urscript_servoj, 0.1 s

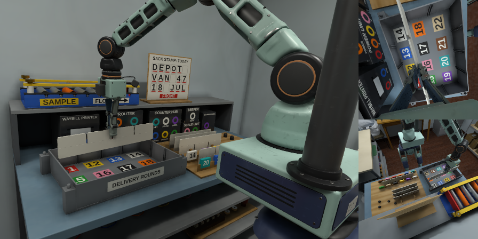R joints -9 45 21 86 -21 53 -57, 553 209 930, 1 -3 -100, -100 -7 -1, 3. Torso joints 392. Base. Camera -196 522 1171, 75 -62 -23, -62 -78 9
servoj([-0.1501, 0.7901, 0.3685, 1.4994, -0.3676, 0.9263, -0.9941])
rq_move(249)
set_torso([0.392])
set_base([0.000, 0.000, 0.0000])

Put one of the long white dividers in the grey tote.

servoj([-0.1538, 0.7981, 0.3657, 1.4992, -0.3705, 0.9180, -0.9904])
rq_move(255)
set_base([0.000, 0.000, -0.0001])
